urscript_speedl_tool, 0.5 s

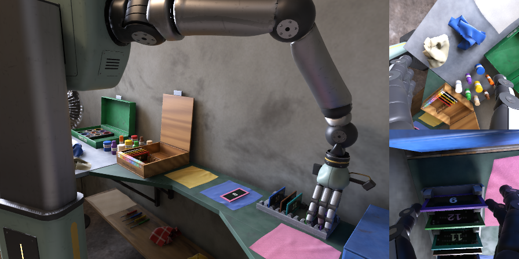R 400 396 646, 0 100 0, -71 0 -70, 103, tips 0 -63 145, 23 78 145, 0 58 147, -23 85 142. L -599 151 1177, 0 100 -1, 8 1 100, 126, tips 0 76 145, 23 -74 147, 0 -74 147, -23 -74 147. Base. Camera 454, 1 24 97, 100 -2 0

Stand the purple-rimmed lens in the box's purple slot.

speedl(in_tool([0.000, 0.000, -0.020, 0.00, 0.00, 0.00]), a=5) # right
rq_move(77) # right
set_thumb([0.000, 0.000, 0.000]) # right
set_index([0.000, 0.000, 0.000]) # right
set_middle([0.000, 0.000, 0.000]) # right
set_ring([0.000, 0.000, 0.000]) # right
speedl(in_tool([0.000, 0.000, 0.000, 0.00, 0.00, 0.00]), a=5) # left
rq_move(0) # left
set_thumb([0.000, 0.000, 0.000]) # left
set_index([0.000, 0.000, 0.000]) # left
set_middle([0.000, 0.000, 0.000]) # left
set_ring([0.000, 0.000, 0.000]) # left
set_base([0.000, 0.000, 0.000])
